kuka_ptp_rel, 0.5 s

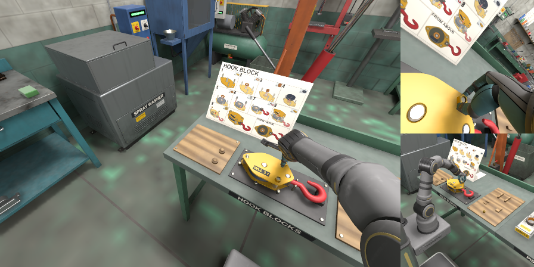R joints -6 14 20 108 -46 40 74, 505 135 63, -2 2 -100, 95 -32 -2, 6, tips 12 26 104, 14 52 106, 5 37 53. Torso joints 483. Base. Camera 9 202 590, 61 38 -69, 53 -85 0

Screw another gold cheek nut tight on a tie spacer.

PTP_REL {A1 -8.98, A2 22.97, A3 -4.24, A4 -34.81, A5 10.66, A6 44.19, A7 40.77}
GRIP(0.0)
